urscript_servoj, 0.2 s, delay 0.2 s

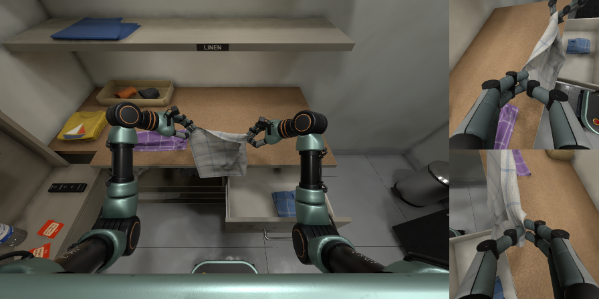R joints 20 0 108 34 -95 22, 578 -105 966, 43 56 -70, 90 -27 34, 0, tips 0 -9 146, 12 7 147, -12 7 148. L joints 23 8 108 47 -94 29, 585 126 1002, 43 -63 -65, -90 -31 -31, 0, tips 0 0 142, 12 -1 145, -12 -3 144. Torso joints 705. Base. Head 0 52. Camera 129 0 1460, 62 0 -79, 0 -100 0
servoj([0.3431, -0.0008, 1.8863, 0.6017, -1.6568, 0.3864]) # right
rq_move(255) # right
set_thumb([0.000, -0.009, 0.146]) # right
set_index([0.012, 0.007, 0.147]) # right
set_middle([-0.012, 0.007, 0.148]) # right
servoj([0.4006, 0.1375, 1.8771, 0.8127, -1.6325, 0.5051]) # left
rq_move(255) # left
set_thumb([0.000, 0.000, 0.142]) # left
set_index([0.012, -0.001, 0.145]) # left
set_middle([-0.012, -0.003, 0.144]) # left
set_torso([0.705])
set_base([0.000, 0.000, 0.0000])
set_head([-0.0006, 0.9053])

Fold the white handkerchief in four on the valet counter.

servoj([0.3702, -0.0145, 1.8172, 0.5677, -1.6164, 0.3580]) # right
set_thumb([0.000, 0.018, 0.131]) # right
set_index([0.012, -0.014, 0.136]) # right
set_middle([-0.012, -0.016, 0.136]) # right
servoj([0.4340, 0.1143, 1.7927, 0.7735, -1.5953, 0.4530]) # left
set_thumb([0.000, -0.017, 0.131]) # left
set_index([0.012, 0.016, 0.136]) # left
set_middle([-0.012, 0.011, 0.136]) # left
set_base([0.000, 0.000, 0.0003])
set_head([-0.0006, 0.9034])
